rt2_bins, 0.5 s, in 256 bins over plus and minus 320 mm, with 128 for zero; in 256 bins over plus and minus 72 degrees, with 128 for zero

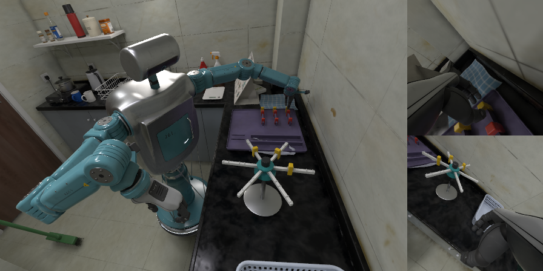R 490 -309 312, -24 -9 -97, 84 47 -26, 52, tips 15 14 124, 21 80 125, 4 80 125. L 413 730 63, 1 -1 -100, 50 -87 1, 23, tips 15 -28 124, 24 -66 126, 6 -66 125. Base. Camera 782 -398 766, -58 53 -62, 75 65 -14

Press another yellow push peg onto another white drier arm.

0 128 128 128 128 128 128 117 128 128 128 128 128 128 128 128 128 128 128 124 128 128 128 195 128 128 128 128 128 128 128 128 128 128 128 128
